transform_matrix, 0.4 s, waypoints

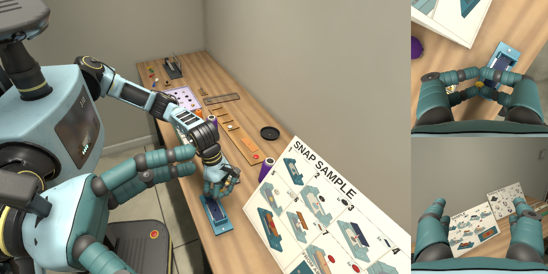R 408 -394 491, 100 -3 -7, -5 -97 -22, 112, tips 19 -66 131, 19 66 131, -19 66 131, -19 -66 131. L 494 -72 68, 25 -22 -94, -70 -71 -1, 0, tips 19 7 108, 19 -7 108, -19 -9 109, -19 8 109. Base. Camera 433 -515 703, 2 75 -66, 100 -6 -4
right matrix: 0.064 -0.045 0.997 0.408 -0.227 -0.973 -0.030 -0.394 0.972 -0.224 -0.072 0.491; gripper: 0.112; thumb: 0.019 -0.066 0.131; index: 0.019 0.066 0.131; middle: -0.019 0.066 0.131; ring: -0.019 -0.066 0.131
left matrix: 0.669 -0.701 0.246 0.494 -0.665 -0.713 -0.224 -0.072 0.333 -0.014 -0.943 0.068; gripper: 0.000; thumb: 0.019 0.007 0.108; index: 0.019 -0.007 0.108; middle: -0.019 -0.009 0.109; ring: -0.019 0.008 0.109
base: 0.000 0.000 0.000

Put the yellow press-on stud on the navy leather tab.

right matrix: 0.063 -0.044 0.997 0.408 -0.226 -0.974 -0.029 -0.394 0.972 -0.223 -0.071 0.491
left matrix: 0.684 -0.689 0.240 0.474 -0.649 -0.725 -0.232 -0.110 0.333 0.003 -0.943 0.031; thumb: 0.019 0.006 0.108; index: 0.019 -0.006 0.107; middle: -0.019 -0.006 0.107; ring: -0.019 0.006 0.107
